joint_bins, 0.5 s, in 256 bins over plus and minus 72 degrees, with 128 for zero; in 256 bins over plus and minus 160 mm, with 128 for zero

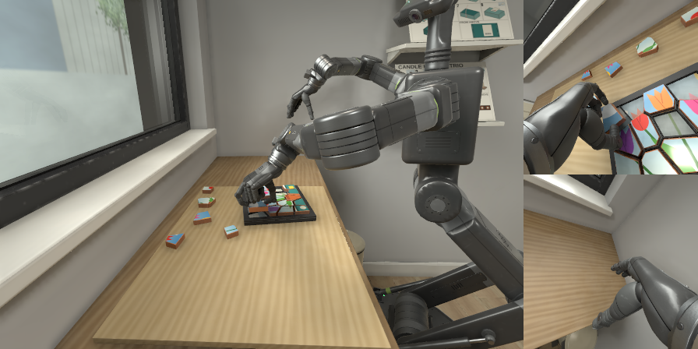R joints 122 45 -102 115 -106 85 -95, 485 -178 255, 0 -1 -100, 97 -26 0, 96, tips 15 -12 123, 21 106 124, 4 106 125, -13 107 122, -28 104 102. L joints 82 67 -94 123 40 -87 102, 442 335 53, 1 0 -100, -77 -64 -1, 27, tips 16 -19 107, 16 -77 108, 6 -45 63, -10 -42 56, -22 -42 51. Torso joints 259. Base. Camera 94 1006 395, 42 -85 -31, -90 -43 -3

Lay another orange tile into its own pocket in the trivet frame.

128 128 128 128 128 128 128 255 128 128 128 128 128 128 128 128 128 128 128 128 128 128 128 125 127 127 127 125 130 130 32 128 128 128 128 128 128 128 128 128 128 128 128 128 128 128 128 128 128 128
